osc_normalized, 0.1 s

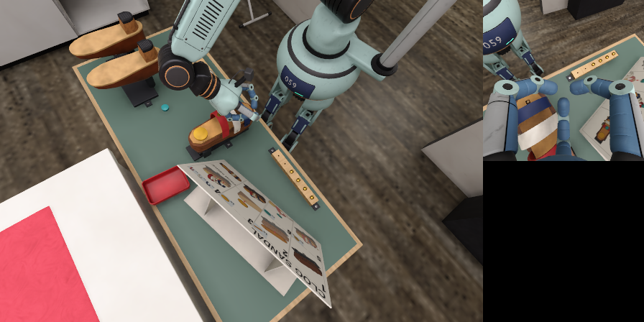R 390 10 189, -49 58 -65, 87 41 -28, 20, tips 0 -18 133, 16 9 132, -15 9 132. Base. Camera 708 184 746, -31 -17 -94, -65 75 7

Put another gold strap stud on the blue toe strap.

[-0.002, 0.144, -0.093, -0.085, -0.136, 0.225, 0.71, 0.000, 0.000, 0.000, 0.000, 0.000, 0.000, 0.000, 0.000, 0.000, 0.000, 0.000, 0.000]
